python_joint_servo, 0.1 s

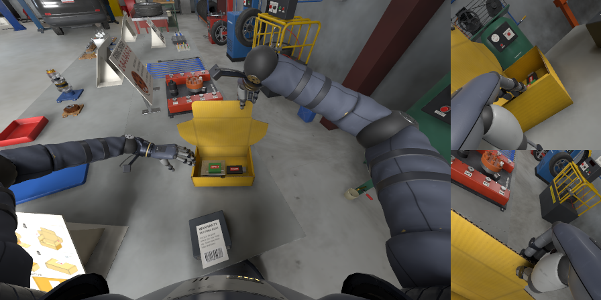R joints 86 26 -70 98 47 -91 64, 614 -62 1105, 13 0 -99, 99 2 13, 0, tips 15 40 123, 21 52 125, 4 52 125, -13 52 122, -28 50 109. L joints 81 53 -114 81 -11 52 69, 504 187 870, 1 -45 -90, -1 89 -45, 96, tips 15 9 124, 21 -103 125, 4 -103 126, -13 -104 122, -28 -102 103. Torso joints 703. Base. Head 0 49. Camera 127 -1 1412, 66 0 -75, 0 -100 0
right.servo_j([1.495, 0.448, -1.222, 1.718, 0.823, -1.582, 1.109])
right.gripper.move(0.000)
right.move_thumb(0.015, 0.040, 0.123)
right.move_index(0.021, 0.052, 0.125)
right.move_middle(0.004, 0.052, 0.125)
right.move_ring(-0.013, 0.052, 0.122)
right.move_little(-0.028, 0.050, 0.109)
left.servo_j([1.414, 0.929, -1.997, 1.415, -0.193, 0.908, 1.196])
left.gripper.move(0.096)
left.move_thumb(0.015, 0.009, 0.124)
left.move_index(0.021, -0.103, 0.125)
left.move_middle(0.004, -0.103, 0.126)
left.move_ring(-0.013, -0.104, 0.122)
left.move_little(-0.028, -0.102, 0.103)
torso.move(0.703)
base.move(0.000, 0.000, 0.000)
head.move(-0.001, 0.856)

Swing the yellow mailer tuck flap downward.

right.servo_j([1.494, 0.444, -1.226, 1.719, 0.811, -1.583, 1.119])
right.move_thumb(0.022, 0.079, 0.099)
right.move_index(0.019, 0.030, 0.113)
right.move_middle(0.005, 0.041, 0.119)
right.move_ring(-0.011, 0.043, 0.118)
left.servo_j([1.418, 0.921, -2.012, 1.411, -0.210, 0.898, 1.209])
left.gripper.move(0.081)
left.move_thumb(0.015, 0.010, 0.124)
left.move_index(0.022, -0.097, 0.127)
left.move_middle(0.004, -0.097, 0.126)
head.move(0.001, 0.856)
